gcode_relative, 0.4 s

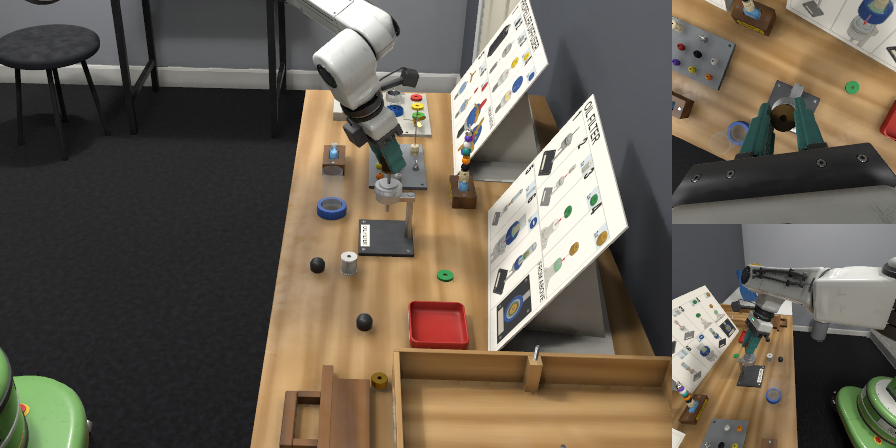R 877 -31 968, 41 19 -89, 41 -91 0, 27. Base. Camera 626 -1234 1652, 11 82 -56, 99 -12 1

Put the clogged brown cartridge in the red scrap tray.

G91 G1 X3.4 Y-30.3 Z55.5 A-0.1 B-0.1 C-1.6 S22.0
